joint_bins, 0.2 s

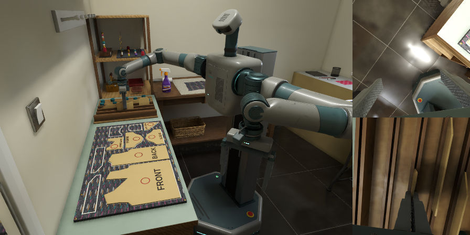R joints 96 76 -107 95 90 -78 30, 529 -570 50, 0 0 -100, -19 -98 0, 3. L joints 88 99 -78 132 -83 97 -112, 334 511 173, 0 0 -100, 57 -82 0, 128. Torso joints 661. Base. Camera 760 949 679, -35 -83 -44, -92 39 -1

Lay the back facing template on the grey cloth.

132 129 130 129 129 122 128 0 128 128 128 128 128 128 128 255 128 128 128 128
